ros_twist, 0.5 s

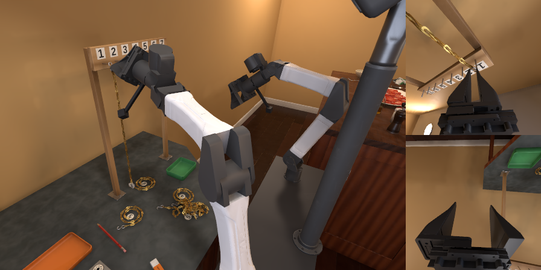R 372 -360 1105, 73 -16 -66, 17 98 -6, 75. L 603 103 1319, 95 -17 25, 2 85 53, 13. Camera 30 572 1497, 42 -76 -50, -86 -50 4

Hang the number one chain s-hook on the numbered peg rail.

right_twist: {linear: {x: 0.000, y: 0.000, z: 0.000}, angular: {x: 0.00, y: 0.00, z: 0.00}}
right_gripper: {position: 0.075}
left_twist: {linear: {x: 0.028, y: 0.000, z: -0.004}, angular: {x: -0.01, y: -0.02, z: 0.02}}
left_gripper: {position: 0.010}
